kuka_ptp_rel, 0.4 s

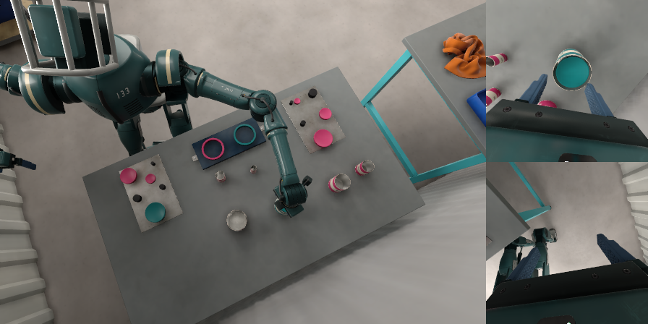R joints 24 120 -24 130 -67 75 -156, 281 -399 168, 0 0 -100, 0 -100 0, 110. L joints 100 65 -102 58 -85 90 -72, 490 564 118, 1 0 -100, 90 43 0, 73. Torso joints 329. Base. Camera 590 399 1146, -25 3 -97, 9 100 0

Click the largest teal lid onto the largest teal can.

R: PTP_REL {A1 -0.13, A2 -0.13, A3 -0.33, A4 0.16, A5 -0.39, A6 -0.37, A7 0.15}
L: PTP_REL {A1 1.78, A2 1.32, A3 -0.17, A4 18.21, A5 -0.27, A6 -0.01, A7 16.59}
L: GRIP(94.3)
SET_torso({t1 2.6})
